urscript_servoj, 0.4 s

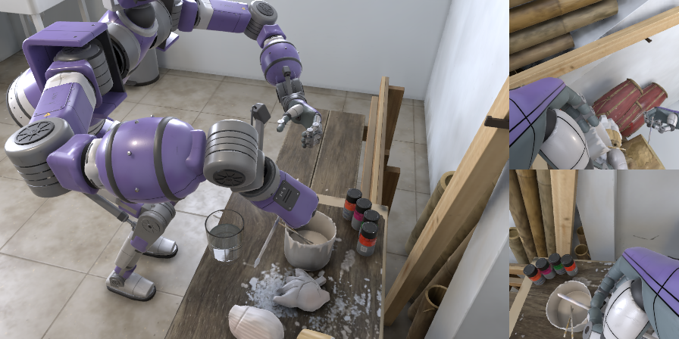R joints 137 72 -83 79 111 -75 30, 590 -356 429, -22 59 -77, 93 -10 -35, 0, tips 17 38 106, 19 52 108, 6 44 65, -10 42 58. L joints 113 47 -102 104 54 22 105, 542 -35 360, -26 -97 0, -97 26 0, 50, tips 15 -14 124, 21 -79 125, 4 -79 125, -12 -79 121. Torso joints 158. Camera 677 -895 942, -20 75 -63, 97 26 0
servoj([2.3833, 1.2483, -1.4465, 1.3750, 1.9397, -1.3065, 0.5161]) # right
rq_move(255) # right
set_thumb([0.017, 0.038, 0.106]) # right
set_index([0.019, 0.052, 0.108]) # right
set_middle([0.006, 0.044, 0.065]) # right
set_ring([-0.010, 0.042, 0.058]) # right
servoj([1.9807, 0.8216, -1.7773, 1.8141, 0.9399, 0.3792, 1.8381]) # left
rq_move(123) # left
set_thumb([0.015, -0.014, 0.124]) # left
set_index([0.021, -0.079, 0.125]) # left
set_middle([0.004, -0.079, 0.125]) # left
set_ring([-0.012, -0.079, 0.121]) # left
set_torso([0.158])

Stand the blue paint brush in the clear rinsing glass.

servoj([2.2083, 1.3646, -1.3564, 1.4602, 2.3775, -1.4078, 0.1154]) # right
set_thumb([0.018, 0.042, 0.104]) # right
set_index([0.019, 0.048, 0.105]) # right
set_ring([-0.010, 0.041, 0.058]) # right
rq_move(122) # left
set_index([0.021, -0.078, 0.125]) # left
set_ring([-0.012, -0.080, 0.121]) # left
